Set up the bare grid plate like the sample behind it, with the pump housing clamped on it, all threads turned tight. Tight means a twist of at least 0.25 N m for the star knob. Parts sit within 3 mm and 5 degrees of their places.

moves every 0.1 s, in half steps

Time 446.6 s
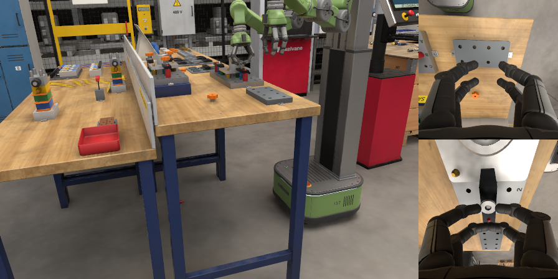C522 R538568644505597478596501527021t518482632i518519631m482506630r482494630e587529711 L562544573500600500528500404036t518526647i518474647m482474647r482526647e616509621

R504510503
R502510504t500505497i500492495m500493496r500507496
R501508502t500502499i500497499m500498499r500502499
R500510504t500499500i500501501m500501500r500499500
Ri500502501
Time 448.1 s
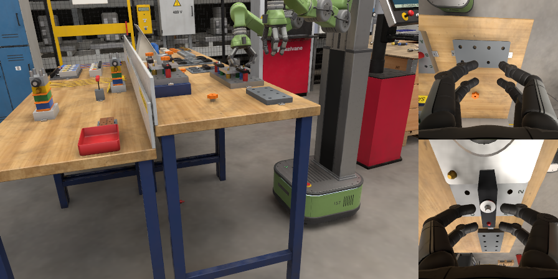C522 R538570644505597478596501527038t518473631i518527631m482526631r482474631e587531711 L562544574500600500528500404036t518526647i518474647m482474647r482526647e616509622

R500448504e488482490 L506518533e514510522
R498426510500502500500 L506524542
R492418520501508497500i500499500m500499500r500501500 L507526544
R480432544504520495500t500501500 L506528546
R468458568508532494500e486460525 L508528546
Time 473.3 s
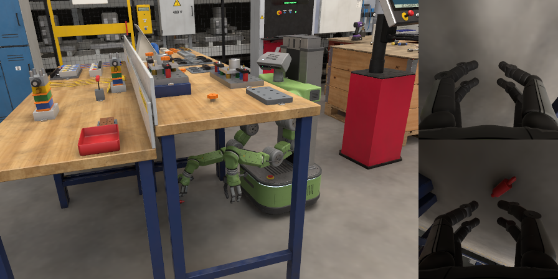C522 R432791728450586493568534435033t518475646i518525647m482525646r482475646e534724762 L522739625500600500537500407036t518526647i518474647m482474647r482526647e582700668

R477498498533448499500
R477496498530450498500
R481498498521464498500
R488496499513478500500
R496498500509488500500
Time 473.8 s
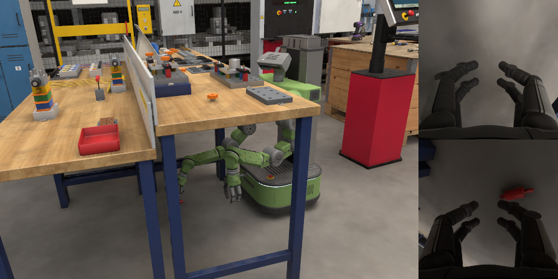C522 R427790728453588495585544470033t518475646i518525647m482525646r482475646e527720760 L522739625500600500537500407036t518526647i518474647m482474647r482526647e582700668

R497498499504492500500
hold
R501500502502498499500
hold
R500498500
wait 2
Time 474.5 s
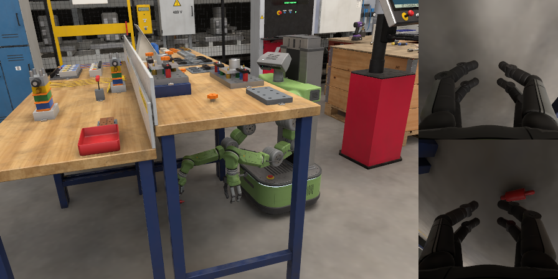C522 R427791728454589496586544473033t518475646i518525647m482525646r482475646e526719759 L522739625500600500537500407036t518526647i518474647m482474647r482526647e582700668

R504500500492512502500
R510502502483528502500
R517504503474542502500
R521504501468550503500
R523508502466554504500
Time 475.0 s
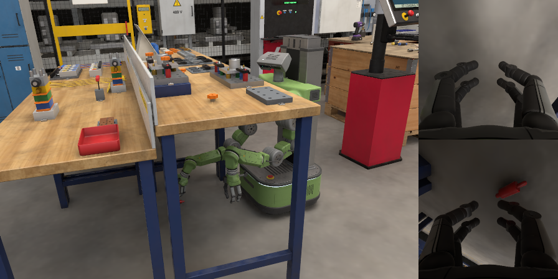C522 R430791728451587494574538444033t518475646i518525647m482525646r482475646e531722761 L522739625500600500537500407036t518526647i518474647m482474647r482526647e582700668

R521508502466556504500
R521506502466556504500
R523506502464556505500
R523506502463554503500
R521508502465552502500
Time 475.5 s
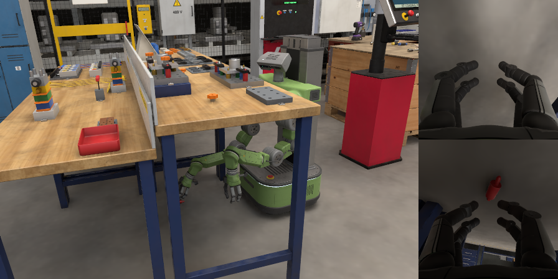C522 R436793729445583493533514407033t518475646i518525647m482525646r482475646e539727764 L522739625500600500537500407036t518526647i518474647m482474647r482526647e582700668

R514512502472542503500
R510518502481530503500
R504526500491516500500
R497532499497506499500
R495528498
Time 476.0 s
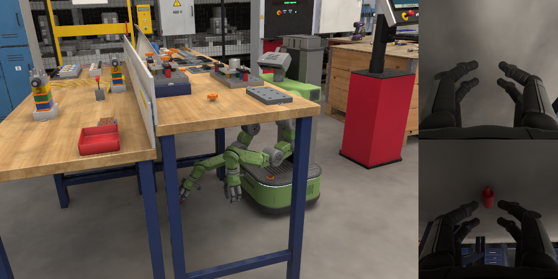C522 R438799729443582495509500400033t518475646i518525647m482525646r482475646e541728764 L522739625500600500537500407036t518526647i518474647m482474647r482526647e582700668

R496524500
R496514500
R498510501
R497506499
hold
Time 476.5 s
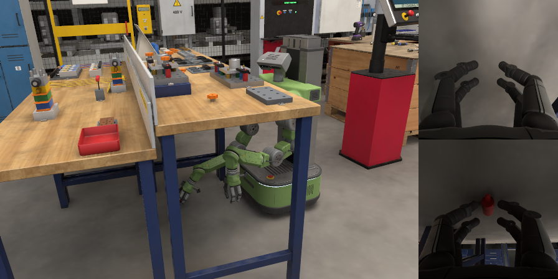C522 R437804729443582495509500400033t518475646i518525647m482525646r482475646e539728763 L522739625500600500537500407036t518526647i518474647m482474647r482526647e582700668

R498502501
hold
R500500500
hold
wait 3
R502498499t500502500i500497500m500498500r500502500
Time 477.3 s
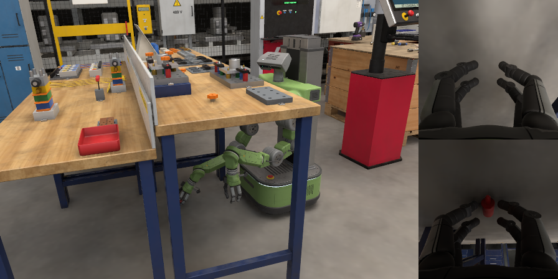C522 R436804729443582495509500400033t518475646i518525647m482525646r482475646e538727763 L522739625500600500537500407036t518526647i518474647m482474647r482526647e582700668

Rt500504500i500495500m500495500r500504500
Rt500504500i500495500r500504500
Rt500504500i500495500m500495500r500504500
Rt500504500i500495500m500495500r500504500
Rt500504500i500495500m500495500r500504500
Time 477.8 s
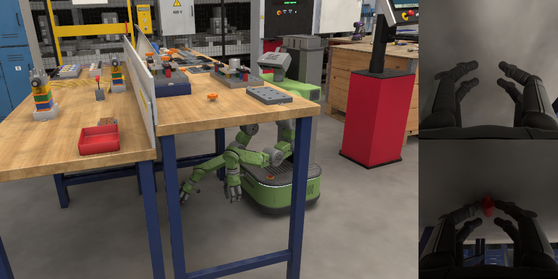C522 R437804729443582495509500400022t518481647i518518647m482518646r482481646e538728763 L522739625500600500537500407036t518526647i518474647m482474647r482526647e582700668

Rt500499500i500500499m500495500r500504500
Rt500499500i500500499m500495500r500504500
Rm500495500r500504500
Rm500495500r500504500
Rm500495500r500504500
